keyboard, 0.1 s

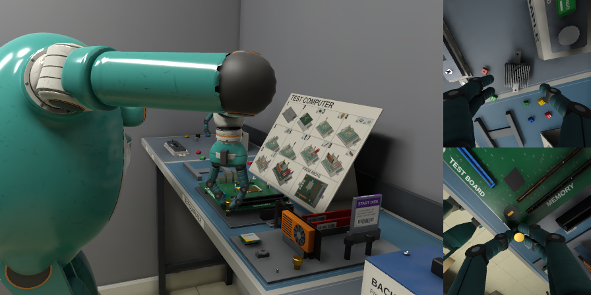R 21 329 841, 1 100 -1, 96 -1 -29, 7, tips 0 -12 145, 12 9 147, -12 14 147. L 1 284 1455, -1 100 1, 100 1 2, 75, tips 0 47 145, 12 -46 146, -12 -46 147. Base. Camera 1223, 0 23 97, 100 -2 0

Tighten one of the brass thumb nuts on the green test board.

R> e12 x7
